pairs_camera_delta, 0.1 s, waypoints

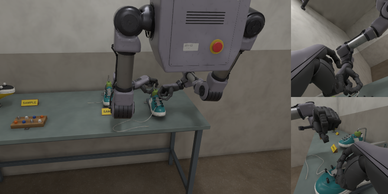R 100 18 1329, -44 88 -16, -87 -38 30, 0, tips 14 40 109, 21 50 110, 5 44 64, -12 42 58, -28 40 52. L 58 -49 1277, 74 43 51, -56 82 11, 6, tips 16 -32 108, 22 -62 110, 5 -44 74, -11 -40 66, -27 -37 60. Base. Camera 1496, 3 -90 -43

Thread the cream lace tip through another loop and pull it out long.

R: position x=+1 y=+1 z=+1 rotation rx=-6.2 ry=+0.7 rz=-1.8 thumb thumb_x=+1 thumb_y=+6 thumb_z=-3 index index_x=-1 index_y=-5 index_z=-4 middle middle_x=+0 middle_y=+0 middle_z=+0 ring ring_x=+0 ring_y=-1 ring_z=+1 little little_x=+0 little_y=+0 little_z=+0 | L: position x=-1 y=-5 z=+1 rotation rx=-0.9 ry=-1.9 rz=+1.7 grip=+1 thumb thumb_x=+0 thumb_y=+0 thumb_z=+0 index index_x=+0 index_y=+0 index_z=+0 middle middle_x=+0 middle_y=+0 middle_z=-1 ring ring_x=+0 ring_y=+0 ring_z=-1 little little_x=+0 little_y=+0 little_z=-1 | base forward=+0 left=+0 turn_left=+0.0
